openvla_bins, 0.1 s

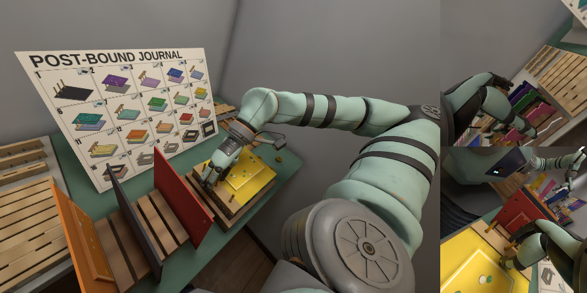R -10 84 378, -25 77 58, -66 30 -69, 32, tips 13 17 104, 17 62 106, 3 61 106. L -416 114 11, -22 69 69, 66 62 -41, 81, tips 13 10 103, 18 -89 104, 3 -90 105. Base. Head -44 32. Camera 411, 22 -69 -69

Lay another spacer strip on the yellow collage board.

130 124 123 128 128 128 105 128 128 128 128 128 128 128 128 128 128 128 128 128 128 128 255 128 128 128 128 128 128 128 128 128 128 128 128 128 128
